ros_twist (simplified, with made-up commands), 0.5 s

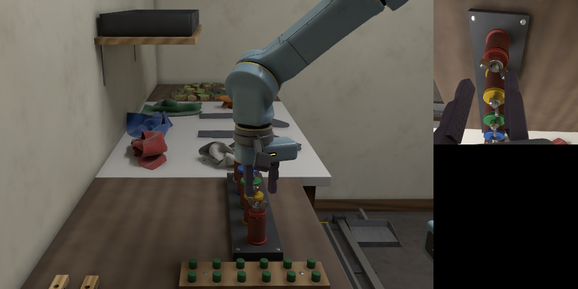R 565 -4 125, 0 0 -100, 96 28 0, 34. Base. Camera 635 700 444, -1 -95 -32, -100 1 0

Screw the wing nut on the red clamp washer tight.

twist: {linear: {x: -0.004, y: 0.006, z: 0.000}, angular: {x: 0.00, y: 0.00, z: 0.57}}
gripper: {position: 0.034}
cmd_vel: {linear: {x: 0.000, y: 0.000}, angular: {z: 0.000}}
